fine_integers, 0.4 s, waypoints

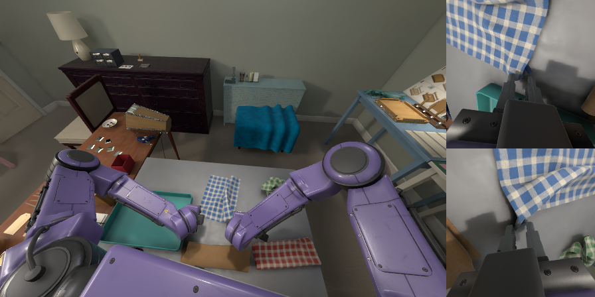R 325 0 35, 40 3 -92, 91 8 40, 22. L 309 181 35, 39 4 -92, -92 -8 -40, 21. Base. Camera 126 19 729, 64 15 -75, 23 -97 0
32510,-29,3530,19120,20865,4273,2176,30947,18086,3544,-20740,19025,-3895,2107,0,0,0

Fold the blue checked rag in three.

33476,-33,7606,20590,22477,1419,2876,31954,17853,7718,-22386,20546,-1291,2807,2,0,-1
